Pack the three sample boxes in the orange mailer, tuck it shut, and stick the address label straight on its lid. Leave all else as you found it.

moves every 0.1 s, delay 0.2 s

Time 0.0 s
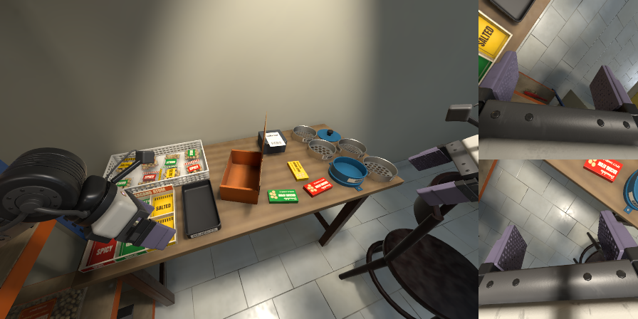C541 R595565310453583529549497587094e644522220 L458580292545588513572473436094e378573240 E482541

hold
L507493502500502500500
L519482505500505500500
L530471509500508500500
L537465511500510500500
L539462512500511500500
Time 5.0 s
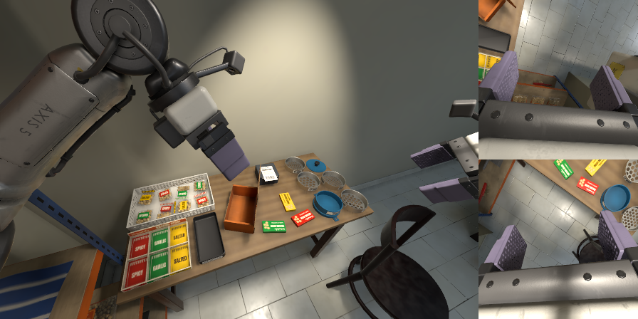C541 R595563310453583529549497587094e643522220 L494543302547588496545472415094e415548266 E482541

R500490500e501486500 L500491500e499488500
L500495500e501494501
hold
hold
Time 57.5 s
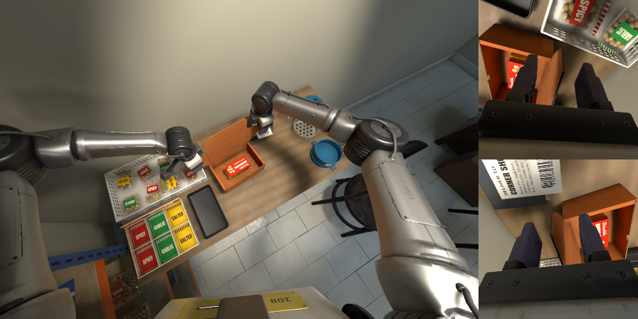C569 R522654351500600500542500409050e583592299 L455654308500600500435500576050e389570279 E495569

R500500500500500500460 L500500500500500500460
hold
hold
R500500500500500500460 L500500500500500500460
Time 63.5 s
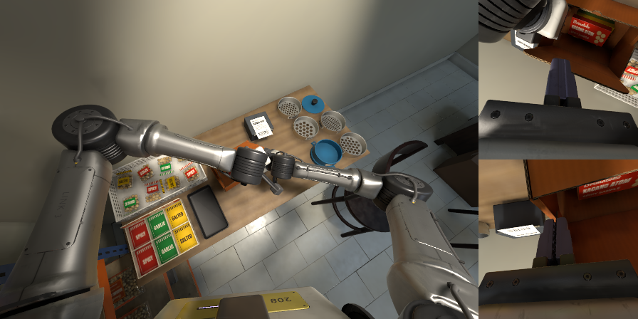C569 R521669322466578552413495450002e612616272 L512630303517591539418535454000e425576294 E495569

L499518509498501497500
L499515502
hold
hold
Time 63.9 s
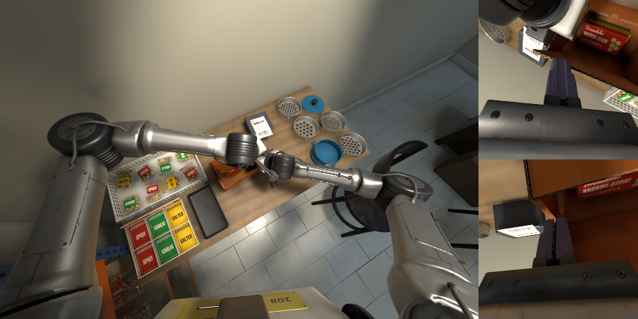C569 R521669322466578552413495450002e612616272 L513634310526590534420540455000e420579293 E495569

hold
R500500500501500500523
hold
hold
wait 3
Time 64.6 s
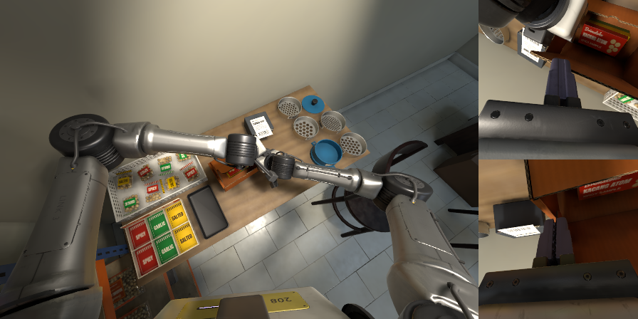C569 R521669322466578553413496450006e612616272 L513635310526590534420540455000e420580292 E495569

hold
hold
R502494496
R507483488
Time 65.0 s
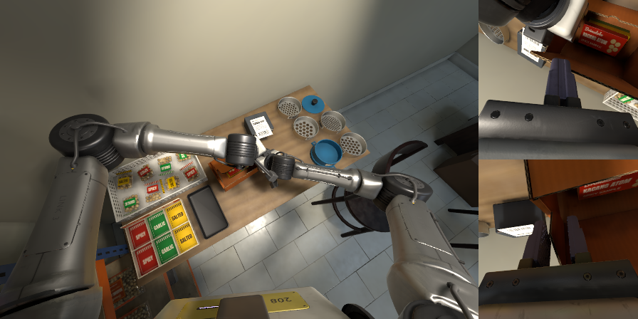C569 R521669322466578553413496450025e612616272 L513635310526590534420540455000e420580292 E495569

R516473487498498501500e522479497
R525469492495494503500
R530470503492490505500
R530472510489487506500
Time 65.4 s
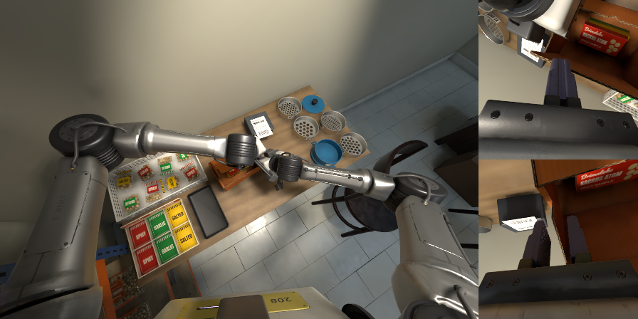C569 R525661318464578551414494449025e617613270 L513635310526590534420540455000e420580292 E495569

R526475517488487507540
R521476523488487507540
R513479527489487506540
R505482530488486505540
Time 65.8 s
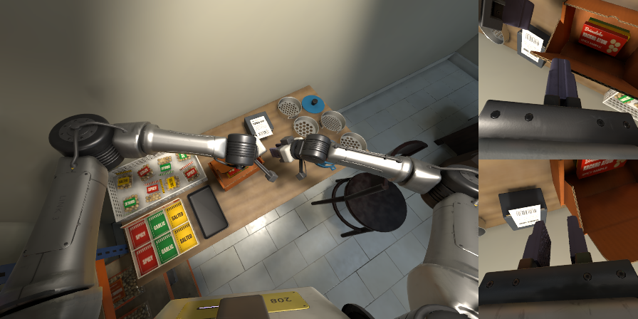C569 R536650323450581532426478437025e629596269 L513634310526590534420540455000e420580292 E495569

R496487529488486504540
R489492529487486504540
R480497527487486504540
R472504525487487503534
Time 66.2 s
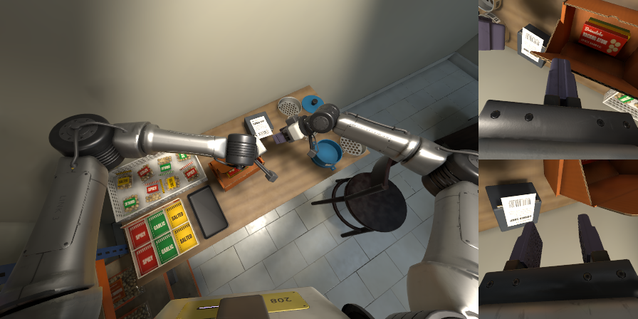C569 R538644335441580508441463429053e626589276 L513634310526590534420540455000e420580292 E495569

R463510520488487502500
R456515515488487501500
R453520508489488501500e437512526 L500502499501500500500
R452523502491490500500 L502504496502500501500
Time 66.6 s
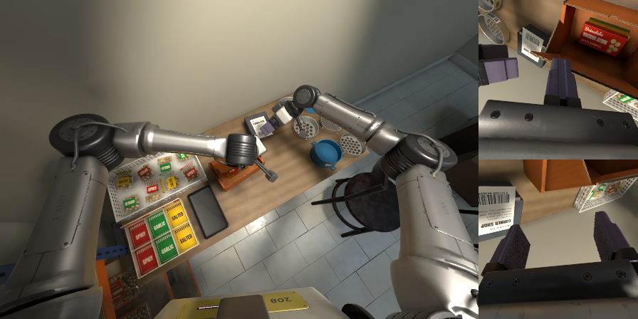C569 R526646344439577481457447427089e607594289 L513634310526590534420540455000e420580292 E495569

R453525497492492499500 L504507493503500502500
R453526494492493499500 L505509492503500502500
R458526491493494499500 L505510492503500502500
R469524488496495500500 L505511492503500502500
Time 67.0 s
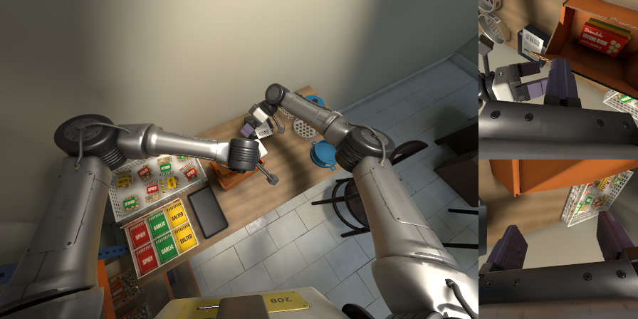C569 R506655345443573462467437430091e581599297 L514636309525590537419540457000e421581293 E495569

R481523486498497500500 L504511493504500503500
R492521484 L504510494504500503500
R497517484 L503509495503500503500
R500514487e509505497 L502509496503500502500
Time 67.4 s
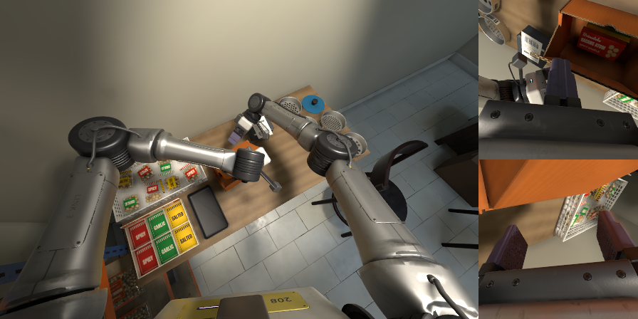C569 R494665340445570454471433432091e563605297 L516640306522588541418540459000e425583293 E495569

R500510491501499500500 L502512495504500503500
R501506494502497501500 L503518494507500505500
R503504494502496502500 L504525493509500506500
R503503494501496502500 L502528495509499506500
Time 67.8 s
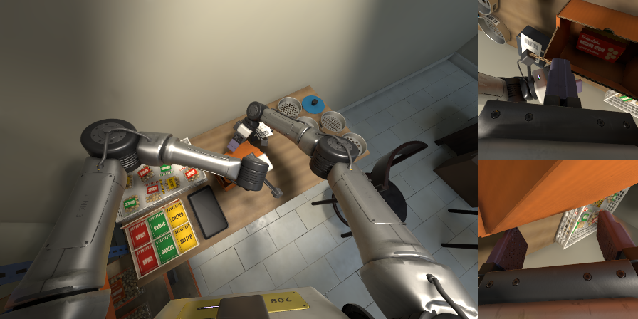C568 R494669336446571455472434430091e565608296 L518644303519587546416539461000e429586293 E495569

R503502495501497502500 L499528500509499507500
R502502495500498501500 L497527504509499507500
R502502496500499500500 L497525505509500506500
R502502496500499500500 L496523506509500506500
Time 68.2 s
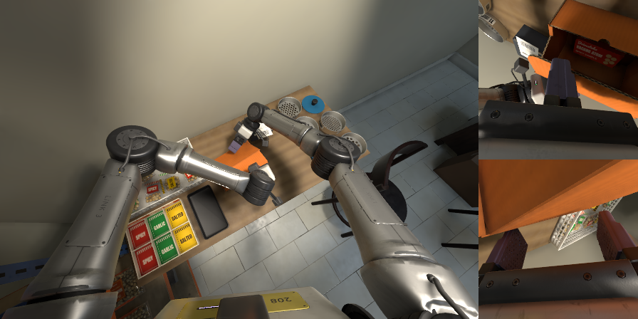C569 R494669335445571455479436426092e567608295 L519654301512582556413536466000e437591292 E495569

L495521507
R502502497499499500500 L495517507500499501500
R501502498499499500500 L495513507493498498500
L495511507487498496500
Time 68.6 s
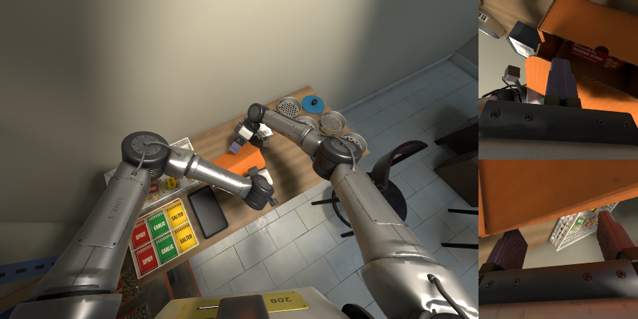C569 R495670334445571455480437425091e568608295 L518663303507577564411534469000e441596291 E495569

R501501498500499501500 L495509507483498495500
R501501498501498501500 L494508508482498494500
R502501498501498501500 L495507507483498494500
R502501497502497502500 L495507506484498495500
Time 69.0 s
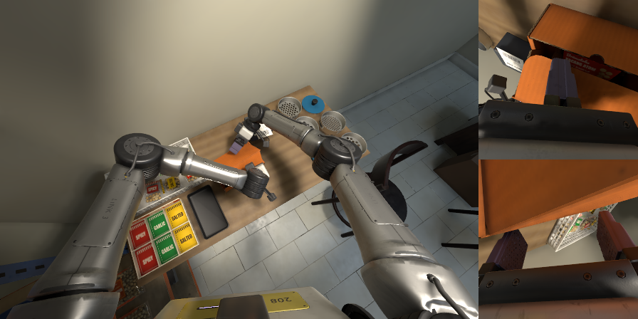C569 R495670334445570455483438424091e568609295 L516667306510587549414532460000e436597291 E495569

R503501497503495503500 L497508505486499497500
R504501496504493504500 L498508503489499498500
R504501496504494504500 L500507501492499499500
hold
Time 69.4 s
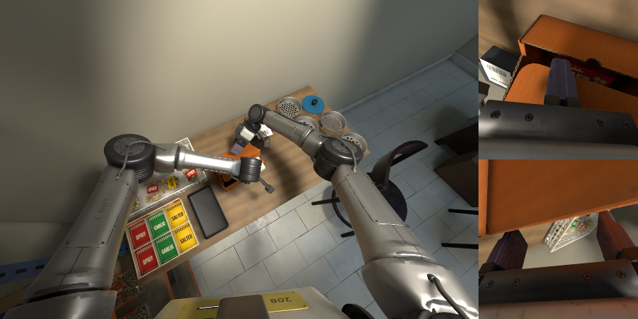C569 R495670333446570454489440421091e569609295 L515670308514594530417528452000e432597290 E495569

hold
hold
R502502498504496502500 L500504500500500501500
R504503496507492505500 L501508499499500502500
